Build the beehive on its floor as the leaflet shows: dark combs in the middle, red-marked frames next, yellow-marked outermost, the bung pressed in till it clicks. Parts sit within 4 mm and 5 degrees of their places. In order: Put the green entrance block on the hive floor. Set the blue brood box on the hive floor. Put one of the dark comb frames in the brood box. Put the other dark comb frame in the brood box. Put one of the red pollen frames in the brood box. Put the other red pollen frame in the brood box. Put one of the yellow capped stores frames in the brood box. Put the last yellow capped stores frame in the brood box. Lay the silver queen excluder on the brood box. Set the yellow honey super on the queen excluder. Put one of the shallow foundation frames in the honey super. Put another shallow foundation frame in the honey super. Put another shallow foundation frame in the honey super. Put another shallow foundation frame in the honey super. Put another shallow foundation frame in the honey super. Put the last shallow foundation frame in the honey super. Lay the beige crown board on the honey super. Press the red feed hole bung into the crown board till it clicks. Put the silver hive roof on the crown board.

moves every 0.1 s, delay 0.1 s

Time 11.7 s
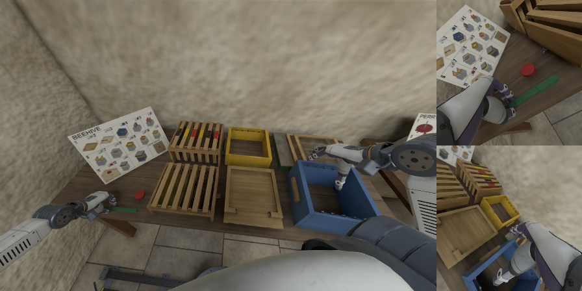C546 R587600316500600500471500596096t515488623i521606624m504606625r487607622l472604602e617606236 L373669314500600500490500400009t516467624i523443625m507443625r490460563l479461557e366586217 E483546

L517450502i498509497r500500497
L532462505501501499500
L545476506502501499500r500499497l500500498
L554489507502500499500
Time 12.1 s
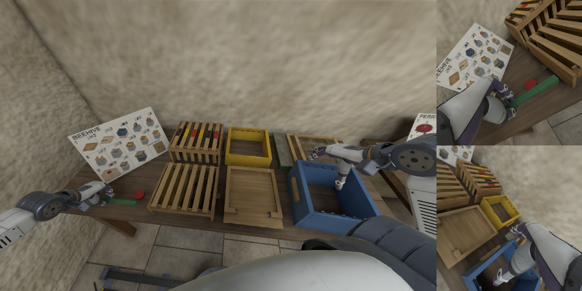C546 R587600316500600500471500596096t515488623i521606624m504606625r487607622l472604602e616606236 L380652315500600501490501400009t515467624i524443626m506443625r491460560l480461554e363578214 E483546

L556497507503500500500
L557500507503500500500r499499498l500499499e509522516
L557501507503500499500
L558500507
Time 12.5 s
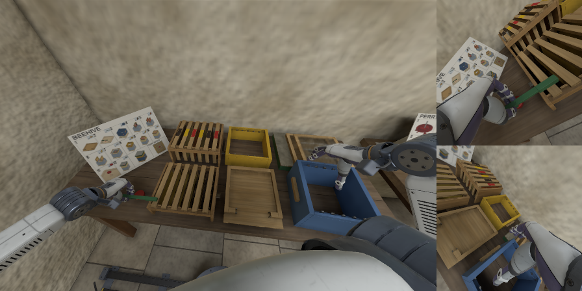C546 R587600316500600500471500596096t515488623i521606624m504606625r487607622l472604602e617606236 L405649318500600505490505401009t516467624i523443626m506444625r490459557l479460552e365585218 E483546

L558501507502500499500r500498499l500499499
L557500506503501500500
L557500505503501500500
L557500503503500500500
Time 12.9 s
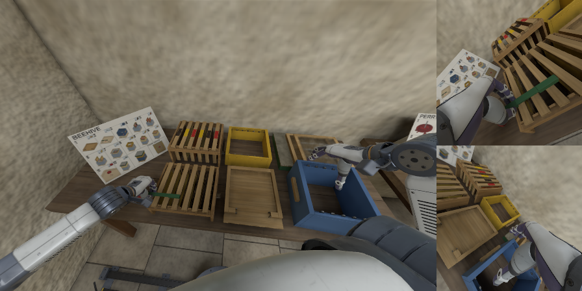C546 R587600316500600500471500596096t515488623i521606624m504606625r487607622l472604602e617606236 L429649321501600509489509401009t516467624i523443626m506444625r490457556l478459551e373597226 E483546

L558501502503500500500e530530523
L557501500503500500500e532527522
L557501499503500500500e535527521
L558502497503500499500e538527519
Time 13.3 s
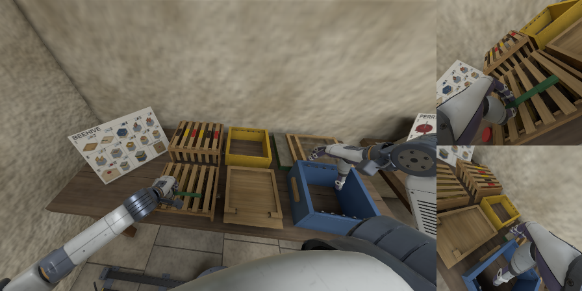C546 R587600316500600500471500596096t515488623i521606624m504606625r487607622l472604602e616606236 L450649322501599513490513401009t516467624i523443626m506444625r490457556l478459551e385610236 E483546

L557502496
L557501494502501500500
L557501493503501500500
L557502492503500500500e545518512
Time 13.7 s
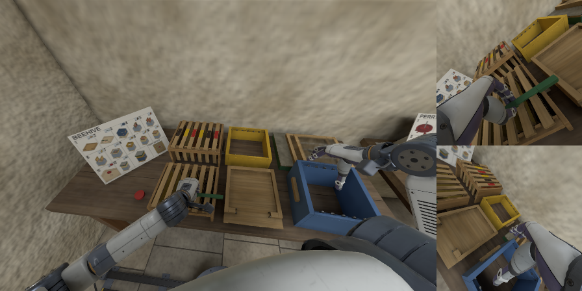C546 R587600316500600500471500596096t515488623i521606624m504606625r487607622l472604602e617606236 L474650321502599516489516402009t516467624i523443626m506444625r490457556l478459551e401621243 E483546

L557503490503500500500e546516511
L557502489503500500500e546514508
L556502489503500499500e547512506
L555504489503500499500e546508504
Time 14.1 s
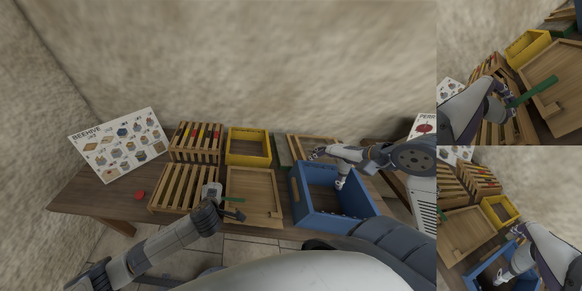C546 R587600316500600500471500596096t515488623i521606624m504606625r487607622l472604602e616606236 L501651316502598521489521403009t516467624i523443626m506444625r490457556l478459551e421628248 E483546

L555508488e546506502
L549517489502500500500e540504500
L541526490e528499507
L528527493e516498507
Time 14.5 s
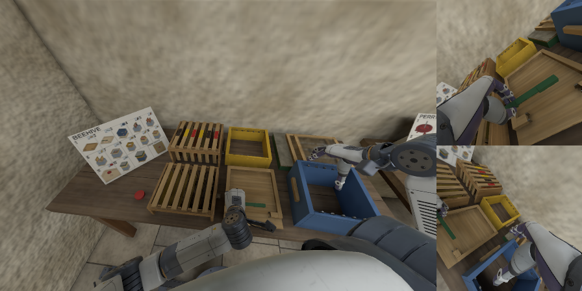C546 R587601316500600500471500596096t515488623i521606624m504606625r487607622l472604602e616606236 L522656312502597524490524403009t516467624i523443626m506444625r490457556l478459551e439631249 E483546

L515521496e508499502
L505513497
L501504499
L500500500
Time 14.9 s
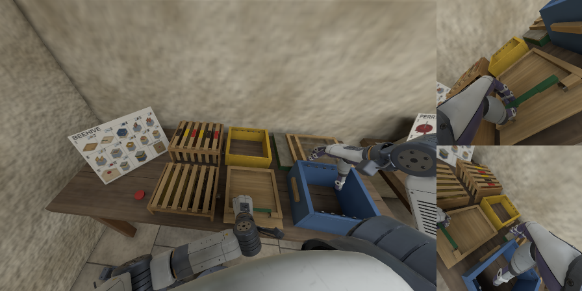C546 R587601316500600500471500596096t515488623i521606624m504606625r487607622l472604602e616606236 L528664310502597524490524404009t516467624i523443626m506444625r490457556l478459551e444630250 E483546

hold
hold
L501503501503502500500
L501506501505503501500
L501508500504502502500
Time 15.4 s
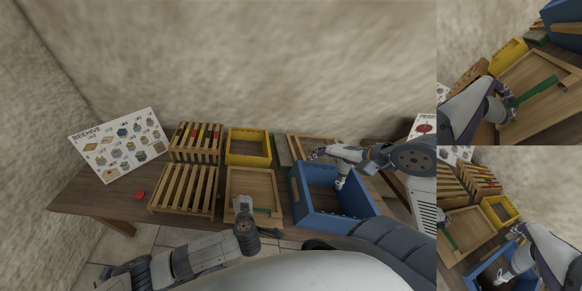C546 R587601316500600500471500596096t515488623i521606624m504606625r487607622l472604602e616606236 L528664311503597525489526404009t516467624i523443626m506444625r490457556l478459551e444630250 E483546

L501506500
L501505500500501500500
L501503499500502500500
L501502498500503499500
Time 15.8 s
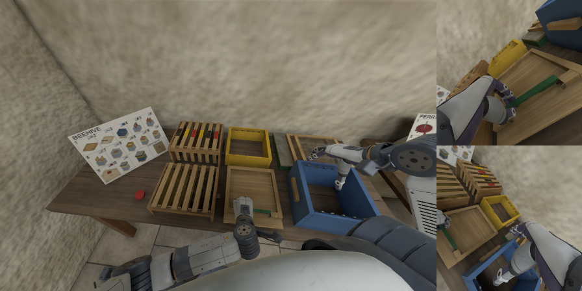C546 R587601316500600500471500596096t515488623i521606624m504606625r487607622l472604602e616606236 L528666311501596529487529405009t516467624i523443626m506444625r490457556l478459551e444630250 E483546

L501502498500503499500
L501502498500503499500
L501503499500502499500
L500504499499501498500
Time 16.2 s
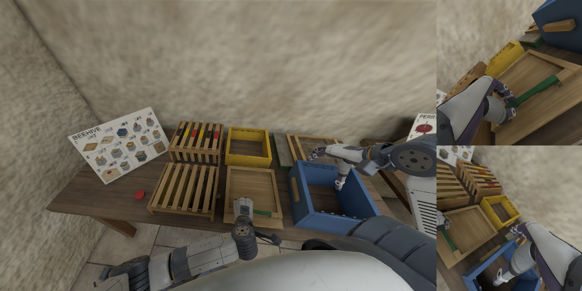C546 R587601316500600500471500596096t515488623i521606624m504606625r487607622l472604602e616606236 L529667310503596529483529406009t516467624i523443626m506444625r490457556l478459551e442630250 E483546

L500504500499500497500
L500503499500499497500
L500503498500498498500
L500502498499497499500
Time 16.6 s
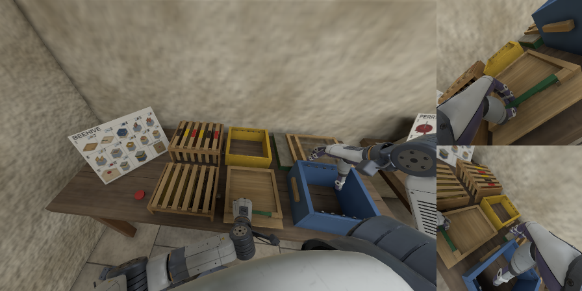C546 R587601316500600500471500596096t515488623i521606624m504606625r487607622l472604602e616606236 L529669310507596528483529406009t516467624i523443626m506444625r490457556l478459551e441631249 E483546

L500502499497497500500
L500503502491498500500
L500504504486499500500t501484495i499509497l500499500
L500503503489500500500
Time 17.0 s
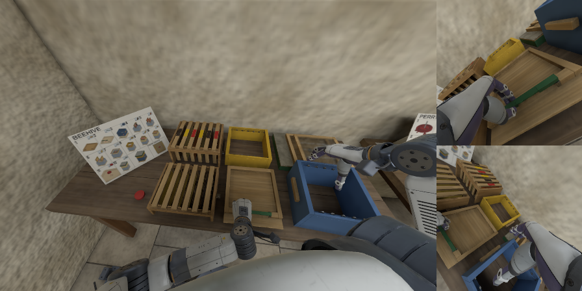C546 R587601316500600500471500596096t515488623i521606624m504606625r487607622l472604602e616606236 L529670309507596526487526404009t515467624i523443626m506443625r490457556l478459551e442631248 E483546

hold
hold
hold
L499503500496500501500e498495513
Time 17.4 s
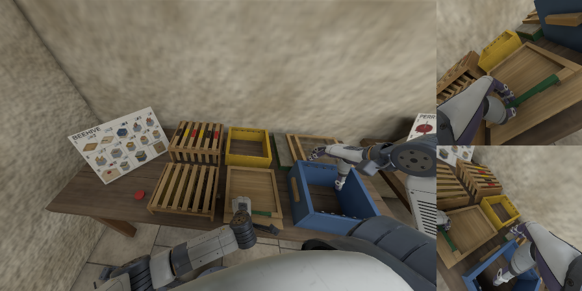C546 R587601316500600500471500596096t515488623i521606624m504606625r487607622l472604602e616606236 L529671310507599514487514402009t515467624i524443626m506443625r490457556l478458551e444630250 E483546

L499506501492500502500e497491520
L499506502493500501500e499492516
L499504501495500501500
L499502501
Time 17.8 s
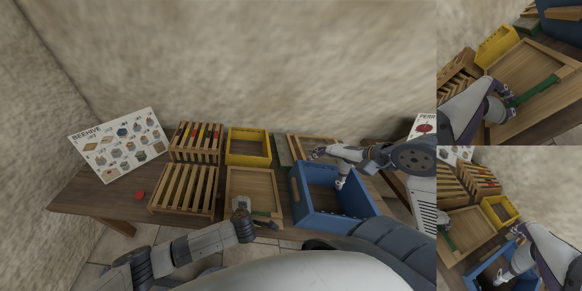C546 R587600316500600500471500596096t515488623i521606624m504606625r487607622l472604602e616606236 L529672310506600506487507401009t515467624i524443626m506443625r490457556l478458551e443628255 E483546

L500501501499500500500
hold
hold
hold
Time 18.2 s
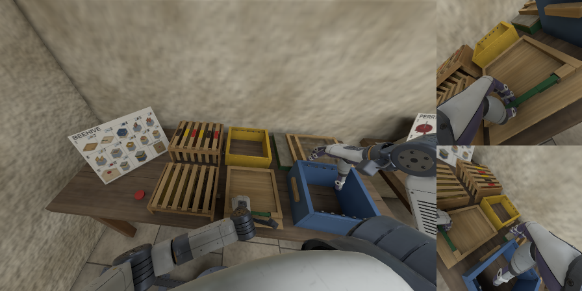C546 R587600316500600500471500596096t515488623i521606624m504606625r487607622l472604602e616606236 L528673311505600504487504401009t515467624i524443626m506443625r490457556l478458551e444627256 E483546

hold
Ri501500500r500492501l500499501
Ri502500500m501500500r500462496l502480507
Rm502500500r502437471l505448498
Ri502500500m502500500r502448450l507438471
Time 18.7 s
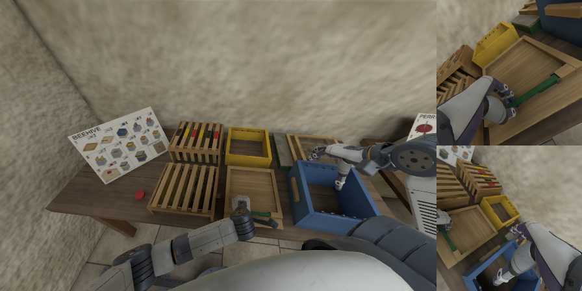C546 R587600316500600500471500596096t515488623i522605624m504606625r487601622l472603603e616606236 L528673311505600504487504401009t515467624i524443626m506443625r490457556l478458551e443627256 E483546

Rr502475452l505460452
Rr501496474l502488464
Rl500501483
hold
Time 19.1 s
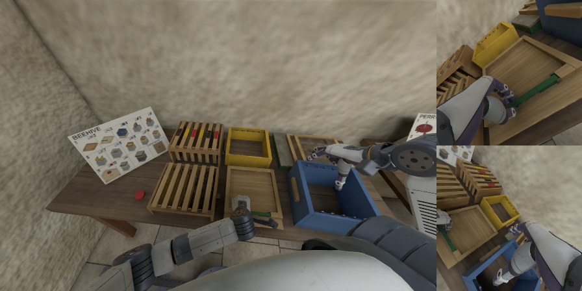C546 R587600316500600500471500596096t515488623i524605624m506606625r490540571l479537569e616606236 L528673311505600504487504401009t515467624i524443626m506443625r490457556l478458551e443627256 E483546

R499501502500498500500t500511501i500485501m500488500r500500499l500500497 Lt501492498i499504499m500504498
R496502505500495500500t500512501 Lt500499500i500501500m500501500
R492504510500490500500t500514501i500488500m500488500 L500495500t500502500i500498500m500498500
R489506515500486500500t500512500i500489500m500488500 L500485500t500504500i500496500m500496500
